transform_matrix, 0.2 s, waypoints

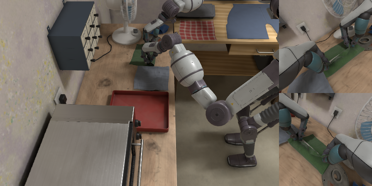R 747 -270 864, 7 16 -98, 97 23 11, 0, tips 21 51 154, 31 67 155, 5 62 155. L 745 -108 866, 9 -17 -98, -95 28 -14, 0, tips 22 -48 154, 32 -62 155, 6 -59 154. Base. Camera 677 1075 1855, 8 -67 -74, -100 -7 -4
right matrix: -0.243 0.967 0.075 0.747 0.960 0.229 0.159 -0.270 0.137 0.110 -0.984 0.864; gripper: 0.000; thumb: 0.021 0.051 0.154; index: 0.031 0.067 0.155; middle: 0.005 0.062 0.155
left matrix: -0.298 -0.950 0.091 0.745 -0.944 0.279 -0.174 -0.108 0.140 -0.138 -0.981 0.866; gripper: 0.000; thumb: 0.022 -0.048 0.154; index: 0.032 -0.062 0.155; middle: 0.006 -0.059 0.154
base: 0.000 0.000 0.000

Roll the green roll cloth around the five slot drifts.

right matrix: -0.243 0.968 0.065 0.748 0.961 0.231 0.154 -0.270 0.134 0.100 -0.986 0.862; thumb: 0.022 0.065 0.150; index: 0.030 0.058 0.152; middle: 0.006 0.056 0.152
left matrix: -0.295 -0.952 0.082 0.749 -0.946 0.278 -0.168 -0.108 0.137 -0.127 -0.982 0.865; thumb: 0.024 -0.074 0.143; index: 0.028 -0.044 0.147; middle: 0.007 -0.052 0.150
